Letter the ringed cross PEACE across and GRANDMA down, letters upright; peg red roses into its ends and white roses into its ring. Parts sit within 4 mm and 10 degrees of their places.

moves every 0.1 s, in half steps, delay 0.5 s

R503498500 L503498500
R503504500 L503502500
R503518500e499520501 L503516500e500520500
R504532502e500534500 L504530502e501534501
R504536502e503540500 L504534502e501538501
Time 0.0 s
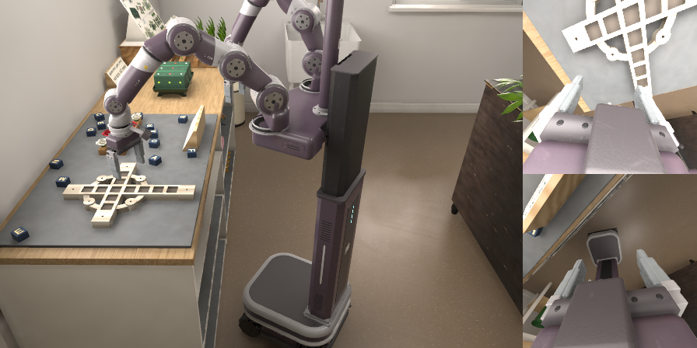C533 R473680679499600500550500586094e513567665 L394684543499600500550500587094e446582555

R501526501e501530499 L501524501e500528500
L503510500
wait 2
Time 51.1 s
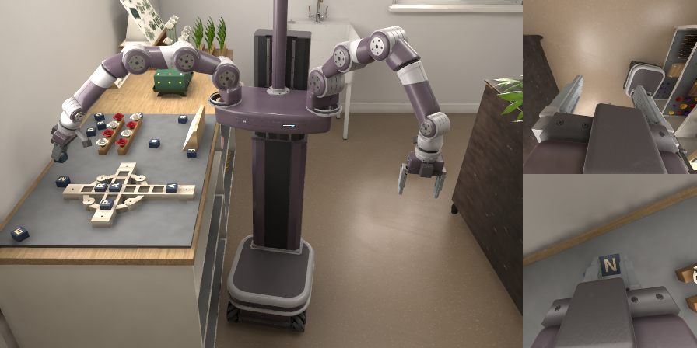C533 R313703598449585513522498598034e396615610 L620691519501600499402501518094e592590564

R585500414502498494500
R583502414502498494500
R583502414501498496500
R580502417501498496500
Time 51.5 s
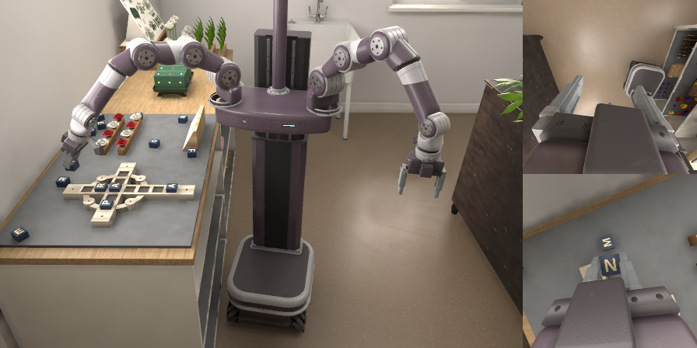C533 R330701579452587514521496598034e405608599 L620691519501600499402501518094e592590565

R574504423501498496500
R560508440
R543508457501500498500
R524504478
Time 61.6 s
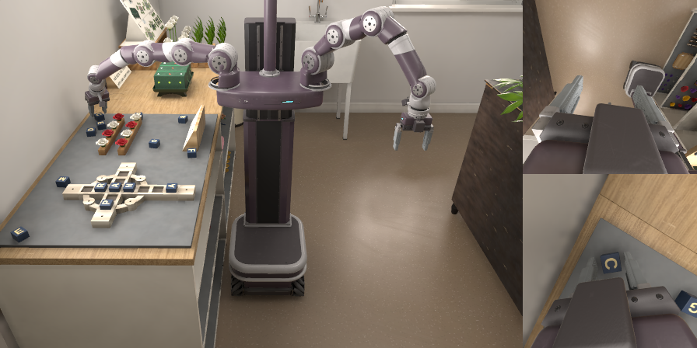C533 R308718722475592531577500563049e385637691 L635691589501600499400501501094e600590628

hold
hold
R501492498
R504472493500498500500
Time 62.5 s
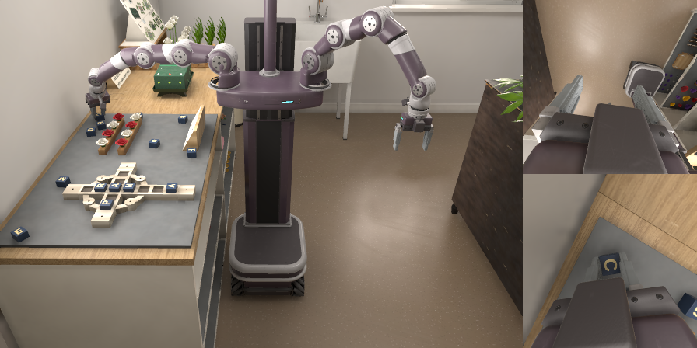C533 R308719722475591532577500563035e385639691 L635691589501600499400501501094e599590628

R554464382496446478500
R557474376494442477500
R558482375493440478500
R556484374493440480500
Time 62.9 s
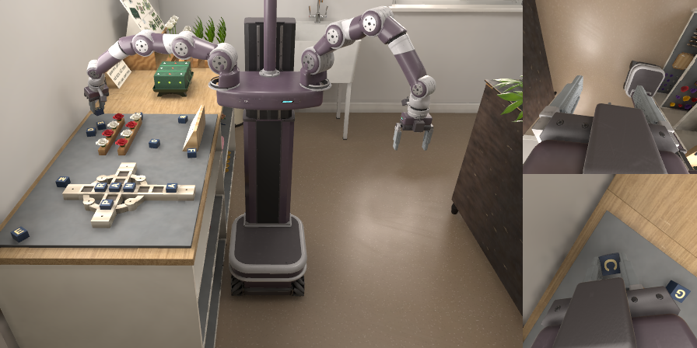C533 R311708714475592529570497572035e386623688 L635691589501600499400501501094e599590628

R556490374492440482500
R557492372491438484500
R556496374489438487500
R558498375488438489500
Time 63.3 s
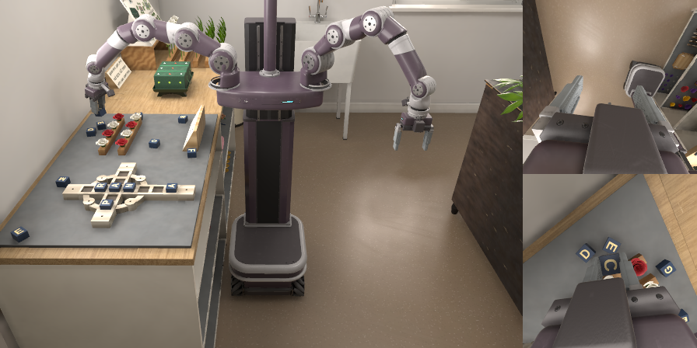C533 R321701690480596519537489592035e390607678 L635691589501600499400501501094e599590628

R556498374487438491500
R556498374486440492500
R557502372485438494500
R556502374484438496500
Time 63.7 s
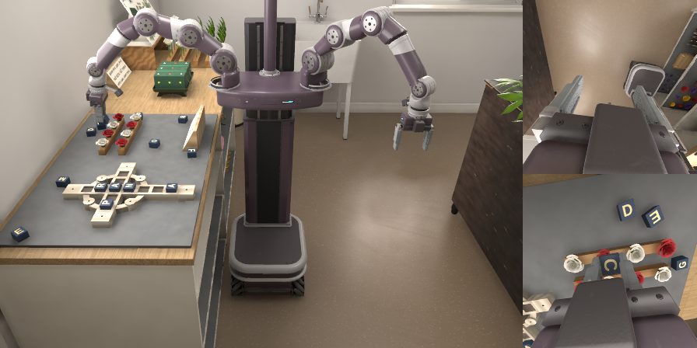C533 R333698663487599507492492599035e395599666 L635691589501600500400501501094e599590628

R555504373483438498500
R556504374482438499500e513508446 Le500502500
R556508374481438501500e514514444
R555510375479440505500e518520446
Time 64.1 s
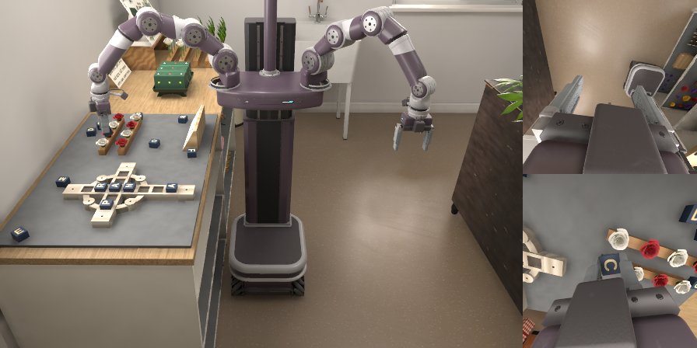C533 R345698636493600495449501586035e400597656 L635691589501600500400501501094e599590628

R554516379478442507500e515530447
R548520390480448507500
R536528415486460506500
R526532443489474503500
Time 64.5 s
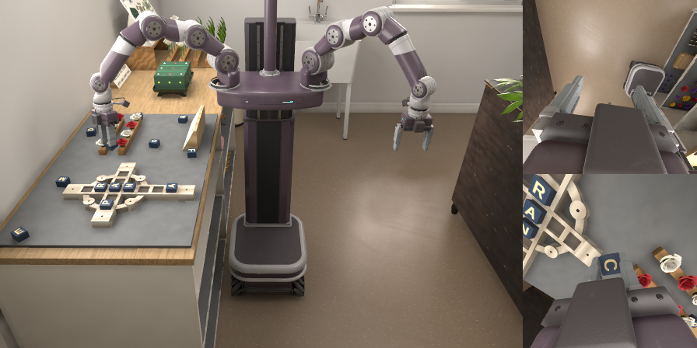C533 R356699609500598483417509555035e403598644 L635691588500600500400501501094e599590628

R513526471492486502500
R504514493
R502504501
R501500503
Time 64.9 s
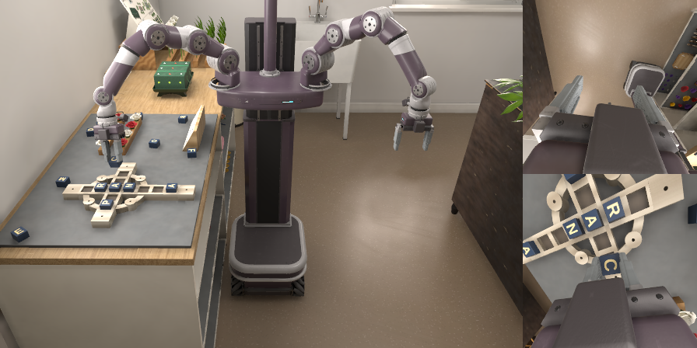C533 R367703584505596471402510515035e406603633 L635691588501600500400501501094e599590628

hold
hold
R499510502
R499520502499500502500
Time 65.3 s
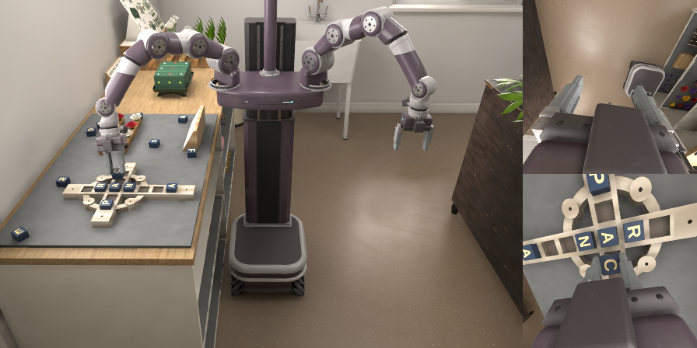C533 R371708576507594467400508502035e407609629 L635691588501600500400501501094e599590629

R501520503
R501514503
R498508499
R496506495496500503500
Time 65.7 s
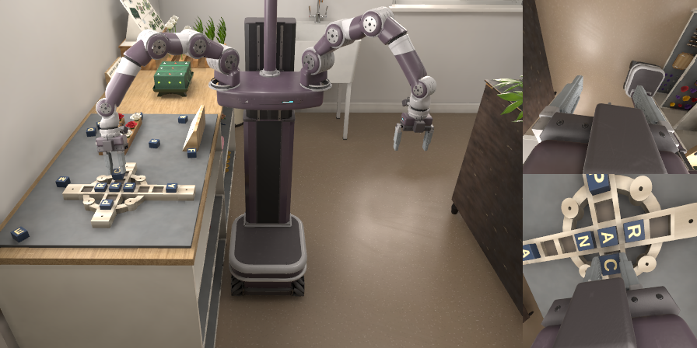C533 R371709576507594467400508502035e407609629 L635691588500600500400500501094e599590628

R501510498488500509500
R504514505483500516500
R503510506489500512500
hold
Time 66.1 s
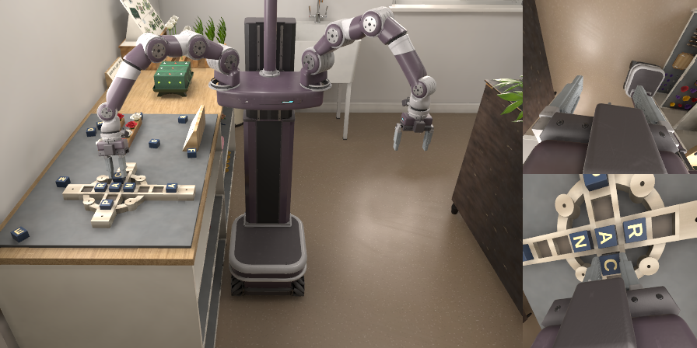C533 R370713576507594467400508502035e406612628 L635691588500600500400500501094e599590628

hold
hold
R501502503500500500515
hold
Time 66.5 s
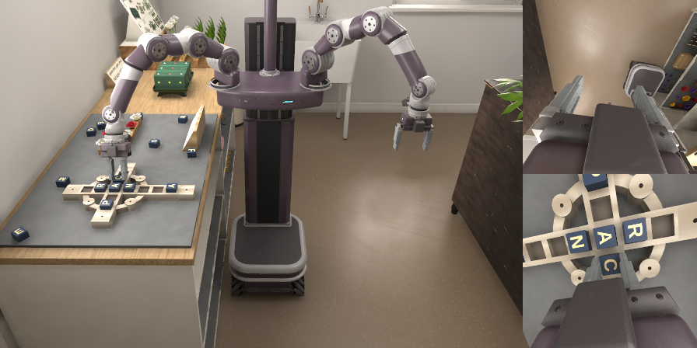C533 R370715576500591459400500501035e406612629 L635691589500600500400500501094e599590628

R501500503
hold
R501494503
R500478504
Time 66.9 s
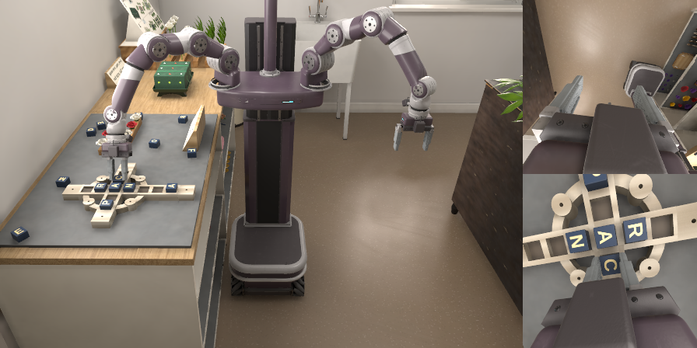C533 R370715576499591459400499501035e407611629 L635691588500600500400500501094e599590628

R496458512501504498500
R484452530502512496500
R471458555505520496500
R457468581508528493500
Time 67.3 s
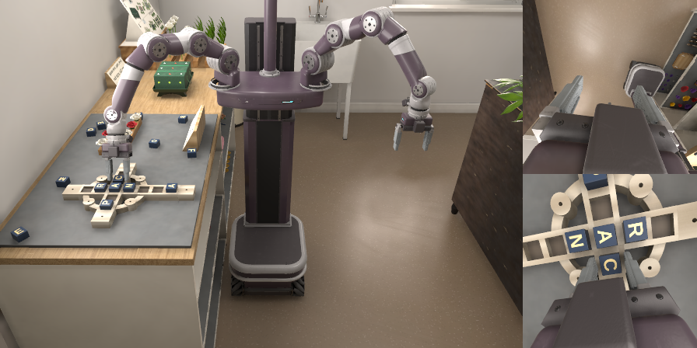C533 R370716576499591459400499501050e407611629 L635691588501600500400501501094e599590628

R444476600508536493500
R439484610508540493500
R437488614510542494500
R436492615510542494500
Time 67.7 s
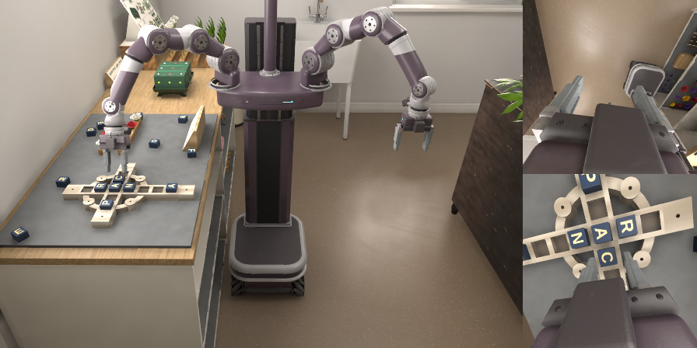C533 R368708580497592460400500507050e407606632 L635691588500600500400500501094e599590628

R436494615509542496500
R436498615509542496500
R436500615508544498500
R436500615507544499500
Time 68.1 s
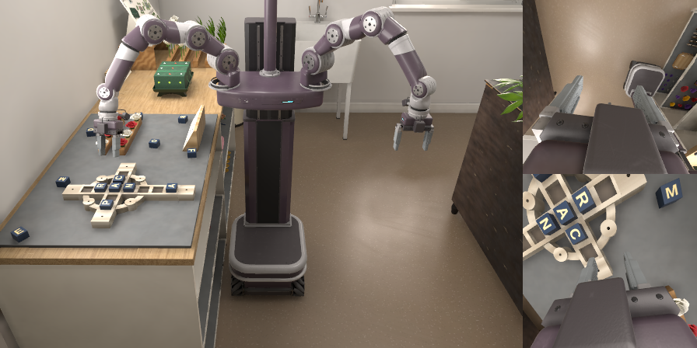C533 R356703601493594466406504533050e404600642 L635691589500600500400500501094e599590628

R436500615507544499500
R438504616504544500500
R436506615504544502500
R436508615505544503500
